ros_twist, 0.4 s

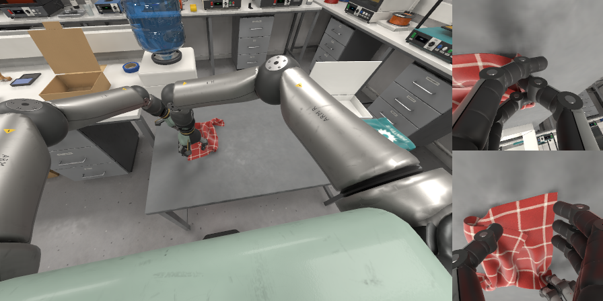R 558 64 845, 9 -1 -100, 0 100 -1, 59, tips 0 -39 145, 23 37 147, 0 37 147, -23 37 147. L 743 104 827, 27 -42 -87, 96 5 27, 0, tips 0 -3 141, 23 12 140, 0 -15 148, -23 7 141. Base. Head -10 55. Camera 127 -11 1427, 56 -10 -82, -17 -98 0

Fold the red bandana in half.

right_twist: {linear: {x: 0.014, y: -0.004, z: -0.036}, angular: {x: 0.00, y: 0.06, z: 0.00}}
right_gripper: {position: 0.060}
right_thumb: {thumb_x: 0.000, thumb_y: 0.000, thumb_z: 0.000}
right_index: {index_x: 0.000, index_y: 0.000, index_z: 0.000}
right_middle: {middle_x: 0.000, middle_y: 0.000, middle_z: 0.000}
right_ring: {ring_x: 0.000, ring_y: 0.000, ring_z: 0.000}
left_twist: {linear: {x: 0.000, y: 0.000, z: 0.000}, angular: {x: 0.00, y: 0.00, z: 0.00}}
left_gripper: {position: 0.000}
left_thumb: {thumb_x: 0.000, thumb_y: 0.000, thumb_z: 0.000}
left_index: {index_x: 0.000, index_y: 0.000, index_z: 0.000}
left_middle: {middle_x: 0.000, middle_y: 0.000, middle_z: 0.000}
left_ring: {ring_x: 0.000, ring_y: 0.000, ring_z: 0.000}
cmd_vel: {linear: {x: 0.000, y: 0.000}, angular: {z: 0.000}}
head: {pan: 0.00, tilt: 0.00}
